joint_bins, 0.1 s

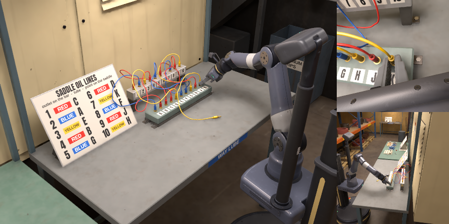R joints 13 35 76 45 44 -70, 669 -26 932, 60 37 -71, 52 -86 -1, 10. Torso joints 368. Base. Camera -729 1205 1937, 68 -49 -54, -59 -81 0

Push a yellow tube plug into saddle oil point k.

128 128 128 129 128 127 59 128 128 128 128
